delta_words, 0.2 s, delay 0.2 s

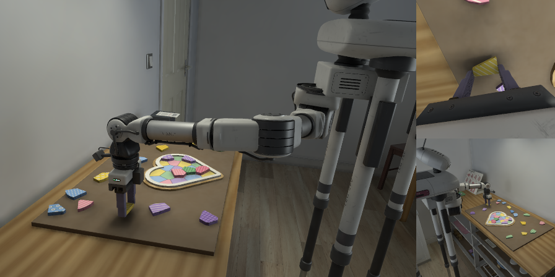R -190 465 727, 1 100 0, 14 0 99, 55. Base. Camera 1332, 2 33 94, 100 -7 0

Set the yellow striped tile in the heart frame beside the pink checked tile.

R right 48 up 26 away 57 cw 9 close 5 B500500500
